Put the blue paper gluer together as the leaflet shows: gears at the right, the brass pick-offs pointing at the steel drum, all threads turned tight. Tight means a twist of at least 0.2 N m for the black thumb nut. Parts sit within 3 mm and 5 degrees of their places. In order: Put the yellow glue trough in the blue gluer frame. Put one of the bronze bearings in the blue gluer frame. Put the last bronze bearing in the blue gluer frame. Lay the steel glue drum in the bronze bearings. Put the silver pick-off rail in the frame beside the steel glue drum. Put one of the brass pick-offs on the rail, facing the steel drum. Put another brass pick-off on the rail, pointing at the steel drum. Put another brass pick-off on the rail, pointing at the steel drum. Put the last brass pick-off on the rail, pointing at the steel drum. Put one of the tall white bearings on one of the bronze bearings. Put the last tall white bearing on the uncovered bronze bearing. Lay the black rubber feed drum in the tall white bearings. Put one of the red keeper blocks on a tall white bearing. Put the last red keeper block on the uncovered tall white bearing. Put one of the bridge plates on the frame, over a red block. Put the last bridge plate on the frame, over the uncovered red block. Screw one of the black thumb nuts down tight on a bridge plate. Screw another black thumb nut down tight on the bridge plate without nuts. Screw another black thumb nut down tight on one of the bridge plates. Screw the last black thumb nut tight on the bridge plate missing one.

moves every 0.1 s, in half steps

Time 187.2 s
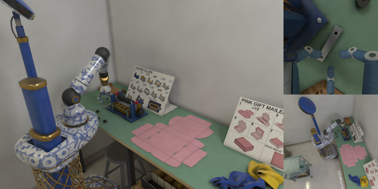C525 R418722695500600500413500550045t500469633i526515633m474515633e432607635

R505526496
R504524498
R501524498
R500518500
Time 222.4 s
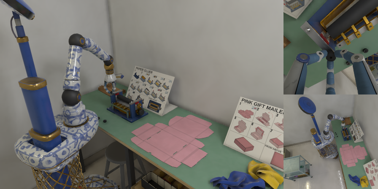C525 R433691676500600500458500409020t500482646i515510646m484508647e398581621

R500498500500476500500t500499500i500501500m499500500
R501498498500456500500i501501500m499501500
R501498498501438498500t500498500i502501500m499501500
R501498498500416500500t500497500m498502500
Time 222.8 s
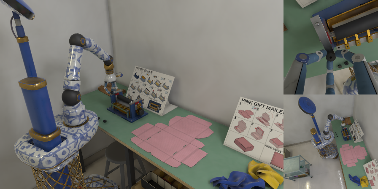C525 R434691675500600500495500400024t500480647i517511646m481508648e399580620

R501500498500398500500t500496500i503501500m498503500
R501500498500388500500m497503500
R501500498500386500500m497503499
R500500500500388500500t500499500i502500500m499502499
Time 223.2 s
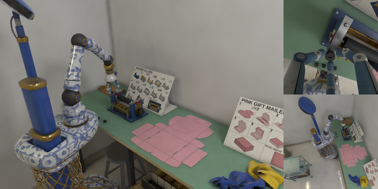C525 R434691675501600500570499429031t500477647i519512646m479511647e402580618

R502500501499388502500
R500498500499388502500
R500500500500388503500
R500500500502386501500
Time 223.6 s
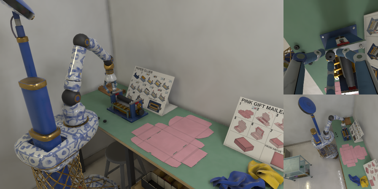C525 R434691675500600500600500505032t500476647i520512646m479512647e405580617

R500500500500388500500
R500498500500388500500
R500500500499388502500
R500500500499388502500
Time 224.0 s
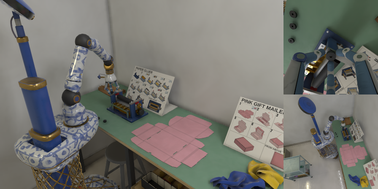C525 R434691675501600499563500578032t500476647i520512646m479512647e409581615

R499500502500388500500e524504488
R500500500502386501500
R501500498500388503500
R500500500500388500500
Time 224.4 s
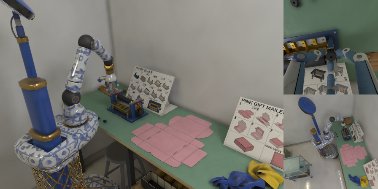C525 R434691675501600500484500599032t500476647i520512646m479512647e414581612

R500500500500386500500
R498500499500388500500
R500500500500388500500
R500500500500388500500
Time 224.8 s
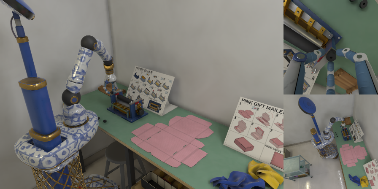C525 R434691675501600500416501554032t500476647i520512646m479512647e418582610

R500498500500388500500
R500498500500388500500
R500500500500388500500
R500500500500386500500
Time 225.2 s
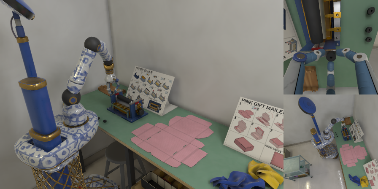C525 R434691675501600500404501473032t500476647i520512646m479512647e424584608

R500500500502386501500
R500500500500388500500e543520484
R500500500500396500500
R500500500500434500500
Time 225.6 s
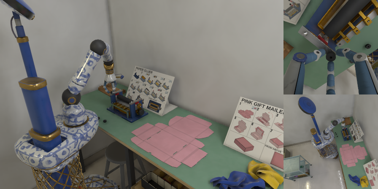C525 R434691676501600500451501413032t500476647i520512646m479512647e432588605

hold
R498500499
hold
Rt500503500i498499500m502498500
R500500500499508502500t500505500i496498500m504497500
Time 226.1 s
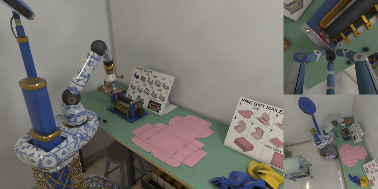C525 R434691675501600500454501411031t500477647i520512646m479512647e433589605

R500500500499518502500t500505500
R500500500500530500500t500505500i496498500m505498500
R501500498500544500500t500505500i496498500m505498500
R501500498500572500500t500499500i496498500m501500500
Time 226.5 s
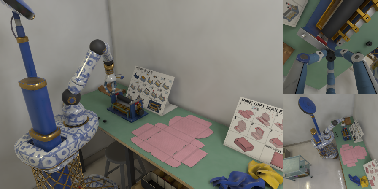C525 R434691675500600500436500423022t500482647i517509647m484510647e431588605

R500500500500600500500t500503498i496498498m504497498
R500500500500612500500t500507496i492496495m509493494
R502500501500616500500t500512495i487494493m514490492
R502498501500616500500i486494493
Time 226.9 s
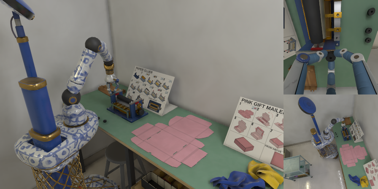C525 R434691675500600501400500492020t500483646i516508646m485511646e424584608

R502498501498614499500
R502498501498614499500t500509496
R502498501500614500500
R502498501500616500500
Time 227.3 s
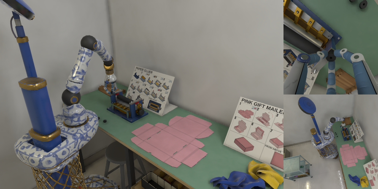C525 R434691675500600501428500570019t500484646i516508646m486511646e417582611

R502498501498616499500
R502498501498614499500
R503498500501614498500
R503498500501616498500
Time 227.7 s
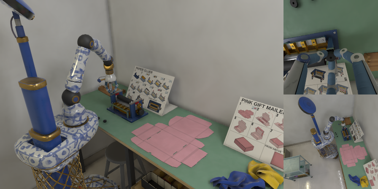C525 R434691675501600500506500600019t500483646i516508646m486511646e412581613

R503498500500616500500
R504498501500614500500
R503498500498614499500t500510495i485495493m510490494
R503498500498614499500e488500506
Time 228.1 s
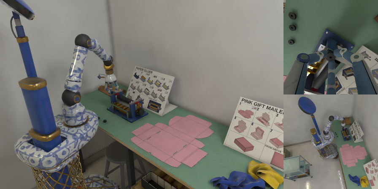C525 R434691676501600500580500561019t500483646i516507646m486511646e408581615

R504498498500614500500
R504498498501614498500
R501498498500616497500
R501498498498616499500
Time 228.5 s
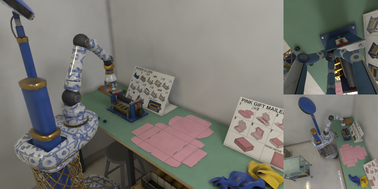C525 R434691676501600500600499490019t500482647i516507646m486510646e405581617

R501498498500616500500
R501498498500614500500
R501498498500614500500t501512495i487496494
R501498498498614499500
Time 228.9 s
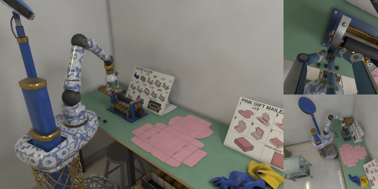C525 R434691675499600500548500412019t500482646i515508646m485510647e401581619

R501496498500614497500
R501496498500614497500
R500498500500606500500m513491493
R500498500500568500500
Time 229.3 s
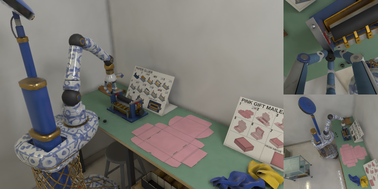C525 R434691675500600500468500405019t500483646i514509646m484510647e397581621

hold
hold
R500496500500500500500
hold
R500498500500498500500t500508496i491495495m510493494
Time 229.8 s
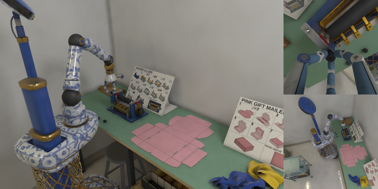C525 R434691675500600500457500410019t500483646i515509646m484510647e397581621

R500498500500488500500t500503499i497498499m504498499
R500498500500476500500t500499500i501500500m499500500
R500498500500458500500t500499500i501501500m499501500
R500498500500438500500t500498500i502501500m499501500
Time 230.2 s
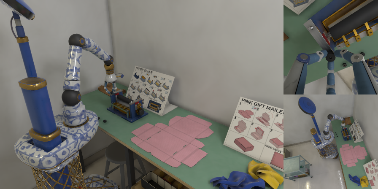C525 R434691675500600500469500405022t500482647i516509647m482511647e398581621

R501500498500416500500t500498500m499501500e520498490
R498500499500398500500t500495500i504502500m497502500
R501500498500390500500t500495499m497502499
R500500500500386500500m498501499
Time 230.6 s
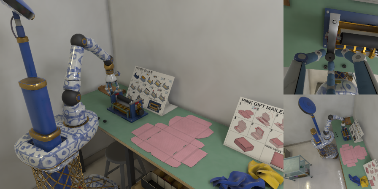C525 R434691675501600500544499410030t500477647i519511646m480512647e401581619

R500500500499386502500t500499500i502501500
R500500500499388502500m500499500
R500500500502388501500
R500500500502388501500
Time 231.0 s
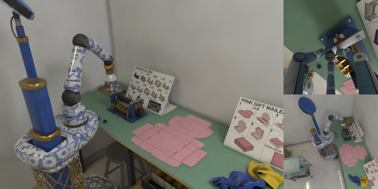C525 R434691675501600500596499474032t500476647i521512646m479512647e405581617

R500500500499388502500
R500500500499388502500
R500498500500388500500
R500498500500388500500
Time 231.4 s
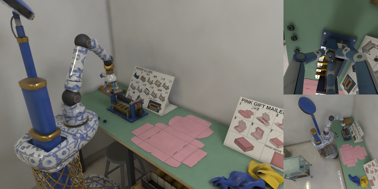C525 R434691675501600500584499554032t500476647i521512646m479512647e408581615

R500500500500386500500
R500500500499386502500
R498500499499388502500
R500500500502388501500e527504487
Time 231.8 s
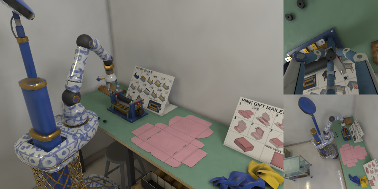C525 R434691675501600500515500599032t500476647i521512646m479512647e412581613

R500500500502388501500
R501500498500388500500
R498500499500388500500
R500500500499388502500
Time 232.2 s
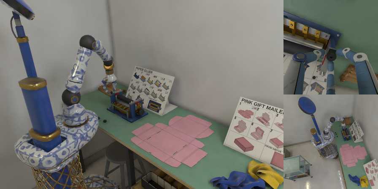C525 R434691675501600501437500577032t500476647i521512646m479512647e417582611

R500500500499388502500
R500500500500388500500
R500500500502388501500
R500500500502386501500
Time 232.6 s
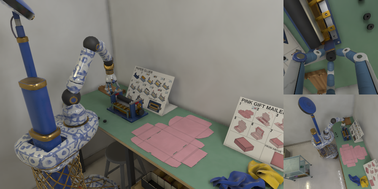C525 R434691675500600500401500515032t500476647i521512646m479512647e423584609

R500500500500386500500
R498500499500388500500e538516485
R500498500500388500500
R503498500502396501500
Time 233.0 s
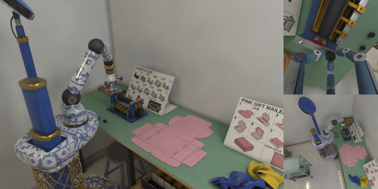C525 R434691675500600500431500428032t500476647i521512646m479512647e430587606

R500500500502436501500
R500500500500476500500
hold
hold
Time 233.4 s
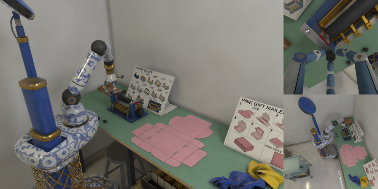C525 R434691675500600500455500411032t500476647i521512646m479512647e433589605

R498500499500510500500t500503500i498499500m502499500
R498502499500520500500t500505500i496498500m504498500
R500502500500530500500t500505500m504498500
R500500500501544498500t500505500i496497500m504498500
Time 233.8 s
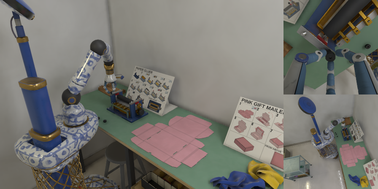C525 R434691675500600500443500418025t500480647i518511647m482511647e432588605

R500498500501572498500t500505500i496497500m500499500
R498500499500600500500t500500499i496497500m500499500
R500500500500612500500t500502499i499500499m502498499
R500498500498614499500t500506498i493498497m508496497
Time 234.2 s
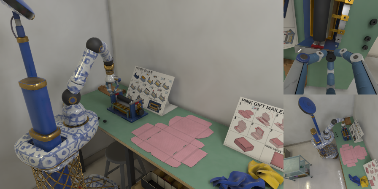C525 R434691675500600501404501471022t500482646i516507647m482511647e425585607

R499498502500614500500t500510496i488495494m513492494
R499500502500614500500t500511495i485493492m515491492
R500498500500616500500i485494492m513491493
R500498500500616500500
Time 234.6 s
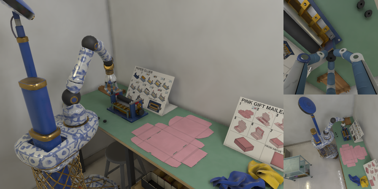C525 R434692675501600501415500553019t500484646i516506646m485510646e419582610

R502498501498614499500
R502498501498614499500i485496493
R502498501500616500500
R502498501500614500500
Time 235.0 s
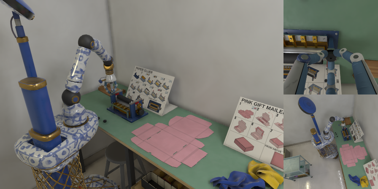C525 R434692675501600500485500599019t500484646i516506646m485510646e413581613

R502498501500614500500
R503498502501614498500e487498505
R504498501500616497500
R503498500500616500500
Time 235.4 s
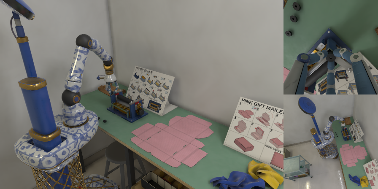C525 R433692675501600500556500583019t500483646i516506646m485510646e410581615

R503498500500616500500
R504498498500614500500
R504498498500614500500
R504498498500614497500
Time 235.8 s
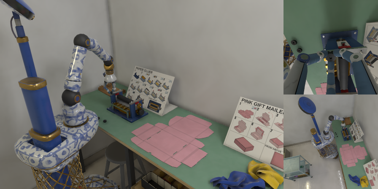C525 R433692676500600500599500511019t500483646i516506646m485510646e406581617

R504498498500614497500
R502498497500616500500
R502498497500616500500
R502498497498614499500
